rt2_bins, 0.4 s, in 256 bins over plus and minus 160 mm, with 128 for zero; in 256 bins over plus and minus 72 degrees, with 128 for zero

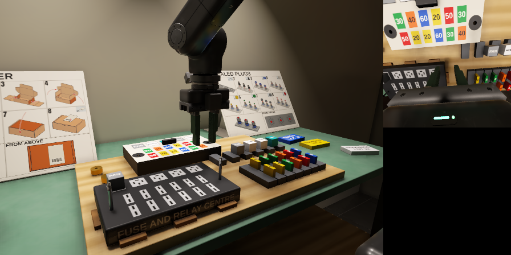R 510 118 106, 0 0 -100, -2 -100 0, 35. Camera 71 415 270, 83 -50 -25, -51 -86 0

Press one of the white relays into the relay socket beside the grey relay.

0 137 56 126 128 128 128 175
